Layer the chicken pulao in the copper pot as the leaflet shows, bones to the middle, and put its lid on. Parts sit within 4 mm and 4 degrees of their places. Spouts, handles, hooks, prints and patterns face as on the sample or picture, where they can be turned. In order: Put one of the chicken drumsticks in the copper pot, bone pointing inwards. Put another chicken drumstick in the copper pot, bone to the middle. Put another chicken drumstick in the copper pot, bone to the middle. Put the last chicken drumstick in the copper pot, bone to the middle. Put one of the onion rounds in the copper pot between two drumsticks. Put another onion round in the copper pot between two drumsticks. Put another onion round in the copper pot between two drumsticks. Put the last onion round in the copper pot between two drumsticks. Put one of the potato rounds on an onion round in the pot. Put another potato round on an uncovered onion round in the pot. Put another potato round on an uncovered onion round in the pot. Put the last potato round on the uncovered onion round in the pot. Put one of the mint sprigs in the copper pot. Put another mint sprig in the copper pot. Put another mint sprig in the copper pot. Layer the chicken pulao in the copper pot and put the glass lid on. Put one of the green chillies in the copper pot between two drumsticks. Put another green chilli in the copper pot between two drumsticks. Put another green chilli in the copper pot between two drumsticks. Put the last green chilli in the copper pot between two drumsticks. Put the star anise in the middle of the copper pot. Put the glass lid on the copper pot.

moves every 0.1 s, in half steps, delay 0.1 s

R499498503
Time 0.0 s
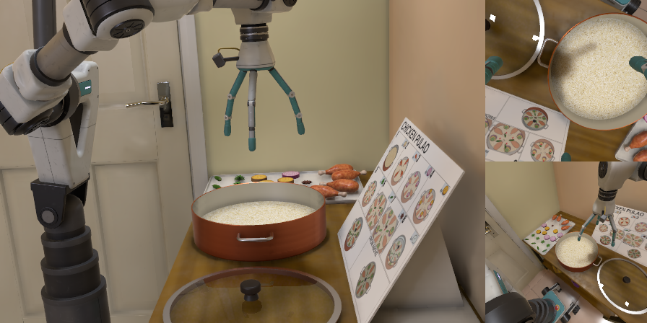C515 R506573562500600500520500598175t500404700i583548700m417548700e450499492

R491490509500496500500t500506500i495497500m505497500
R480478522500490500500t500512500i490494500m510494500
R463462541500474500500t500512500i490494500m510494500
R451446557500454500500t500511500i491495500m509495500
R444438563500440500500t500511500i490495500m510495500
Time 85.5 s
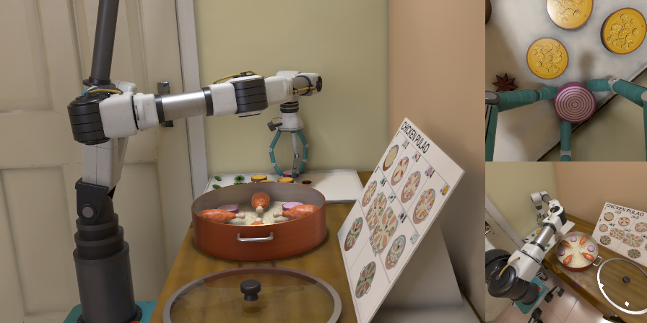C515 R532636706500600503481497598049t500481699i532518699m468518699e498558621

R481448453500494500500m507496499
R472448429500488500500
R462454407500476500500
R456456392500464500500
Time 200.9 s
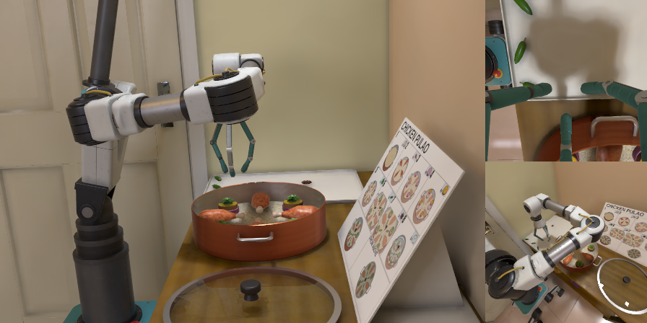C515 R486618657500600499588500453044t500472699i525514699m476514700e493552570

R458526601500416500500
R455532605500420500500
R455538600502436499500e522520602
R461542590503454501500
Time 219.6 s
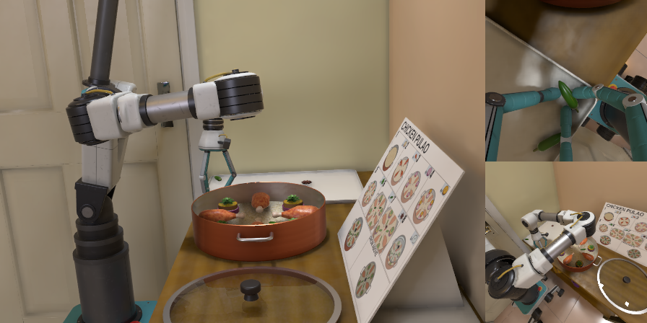C515 R471638652493599488400493500019t500485700i513508700m486508699e495552576

R502500508
R503500514
R504500516
R504498516
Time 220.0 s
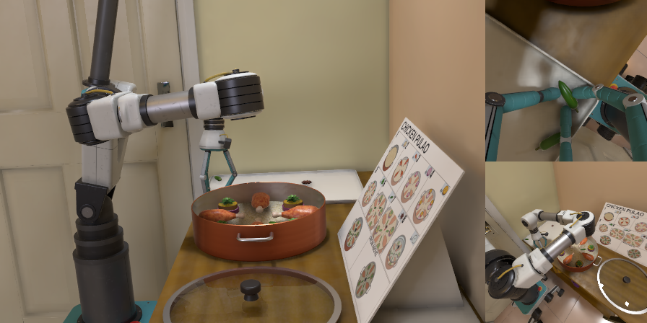C515 R472638654493599488400493500019t500485700i513508700m486508699e495552577

R501498511
hold
hold
Rm502500499
Ri498499499
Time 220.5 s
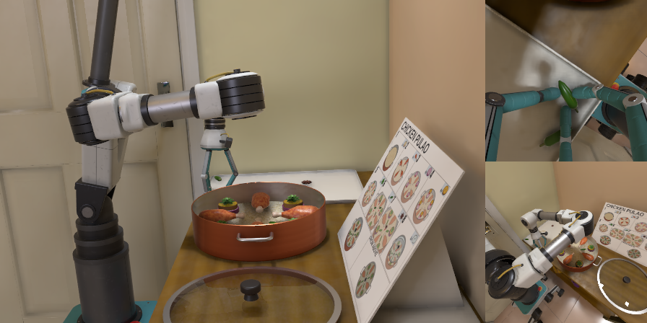C515 R472638655493599488400493500019t500485700i513508700m485508699e495552579

Rt500501499
Ri499499500m501500500
Rt500500501i499500500m500500501
R499496503t500499500i501500500m499500500
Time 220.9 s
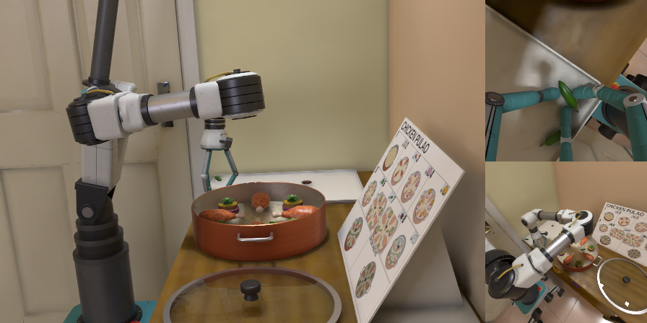C515 R472638655493599488400493500019t500485699i514508700m486508699e495552579

Rt500498500i501501500m498501500
R499492503t500497500i502501500m497501500
R499484503t500496500i503502500m497502500
R500474504501506497500m499501500
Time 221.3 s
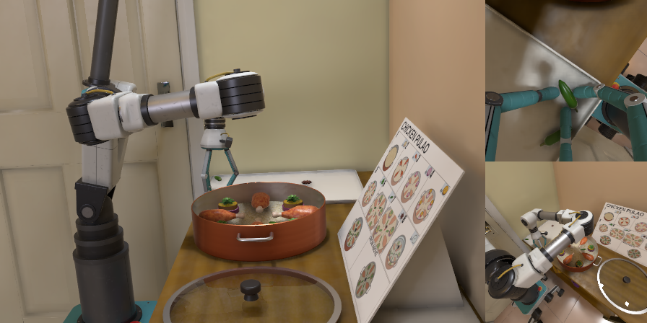C515 R472637655493599488400493500024t500482700i515509700m483509700e495552579

R501468502503516496500t500499500
R503468498505532493500i500500499
R506474490509548491500e481478453
R506482485511556487500
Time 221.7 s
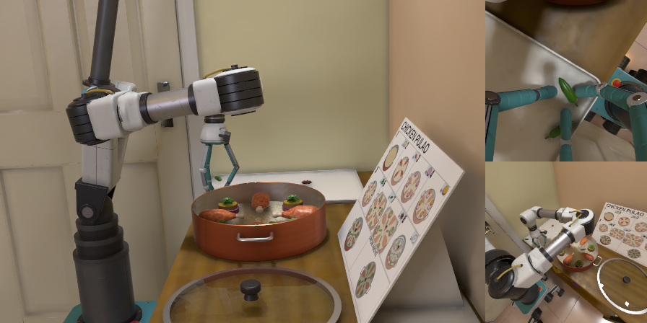C515 R473632655495599490401496511027t500480700i517510700m482510699e494548575

R506488483512558489500
R506494485510550492500
R505500488508540493500
R503504494505528497500
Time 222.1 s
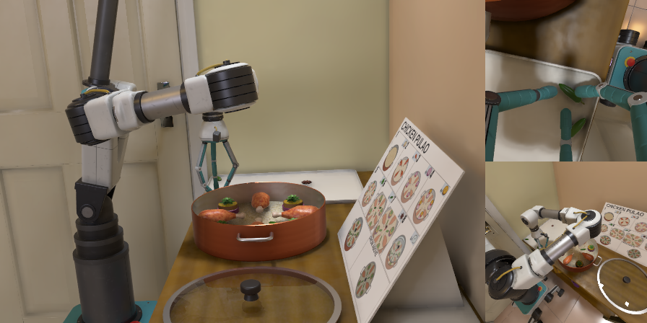C515 R475631652499600498409500542027t500480700i517510699m482510699e490546567

R501504497503518498500
R500504500
hold
R498500501
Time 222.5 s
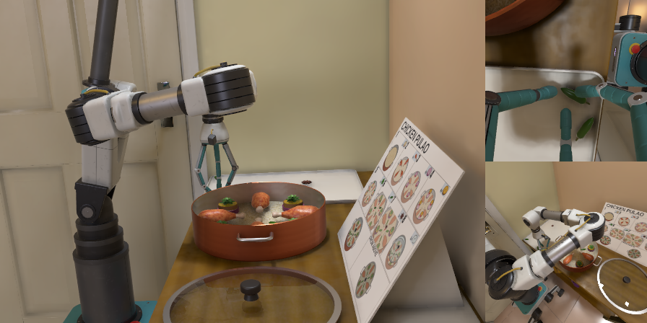C515 R475632652500600500414500552027t500480700i517510699m482510699e490547565

hold
hold
R498506501
R498514501
R498526501
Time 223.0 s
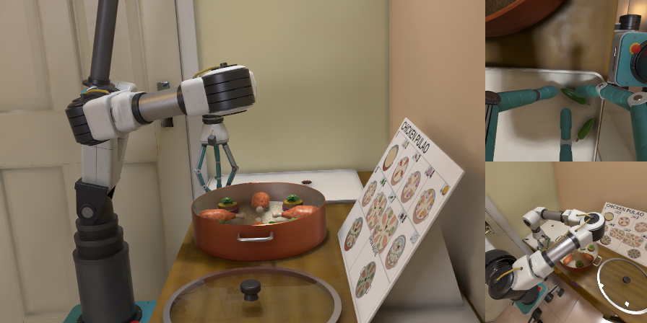C515 R475632652500600500414500552027t500480700i517510699m482510699e490548565

R499530503
R499526503
R498518501
R498508501
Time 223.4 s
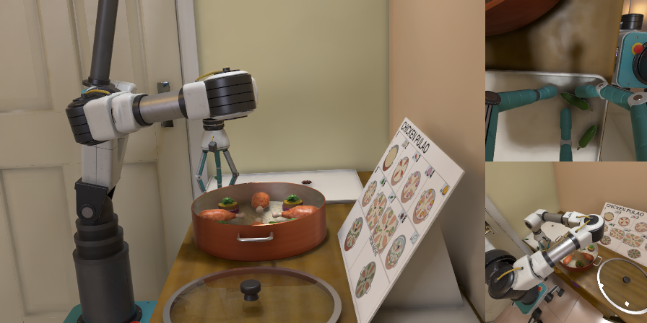C515 R476637652500600500414500552027t500480700i517510699m482510699e490551566

R498502501499500498500
hold
hold
hold
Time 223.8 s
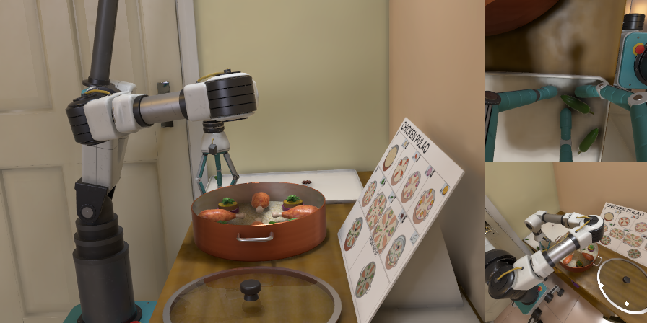C515 R476638651501600500414500552027t500480700i517510699m482510699e491551566

Rt500506500i496498500m504498500
hold
Rt500506500i497498500m504498500
Rt500504500i497497500m504498500
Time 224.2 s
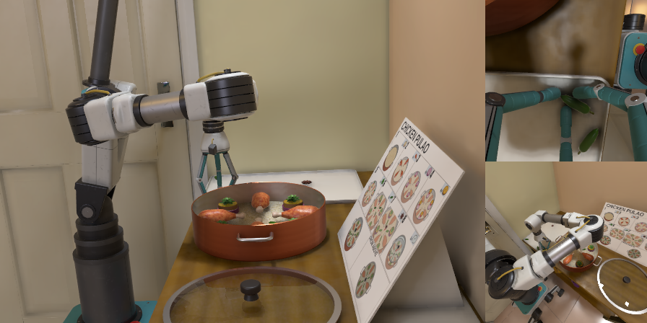C515 R476638651501600500414501552017t500486700i513508699m486508699e491551566

Ri497498500m504498500
Ri499499500m502499500
Rt500502499m501499499
hold
R499494503
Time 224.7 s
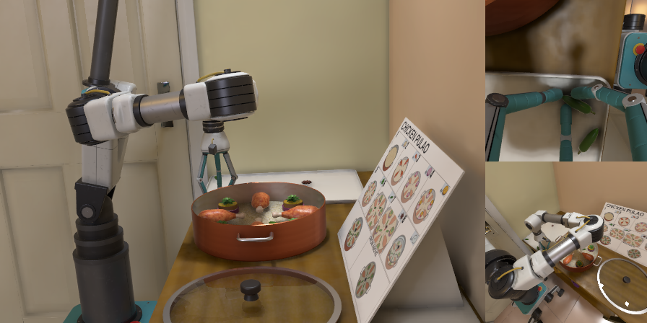C515 R476638651501600500414500552014t500489700i513507700m488507700e491551566

R498484501i498499499
R498466501m502499500
R498446501t500501500
R501428493500502500500i499500500e481462478
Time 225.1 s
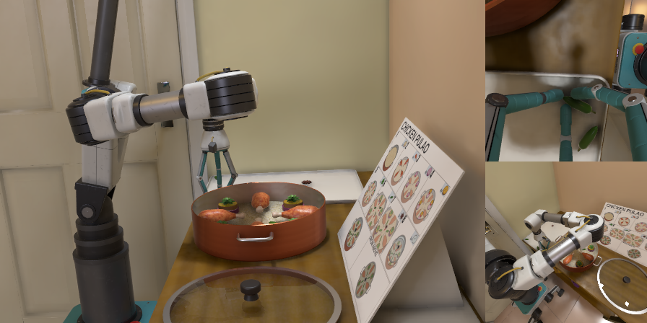C515 R476635651501600500414501552013t500489699i512507699m488506699e490548565

R506414483500506500500e473456467
R514410460498510501500e460458444
R523414439498514501500e448470424
R531430416498518501500i499499499e436484405
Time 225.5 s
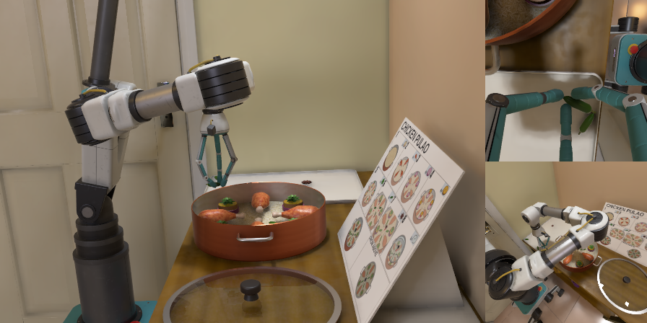C515 R477621647501600500417501555013t500489699i512507699m488507700e484541558

R537448402500520500500
R541466393500520500500
R541482388500520500500
R541494388498520501500
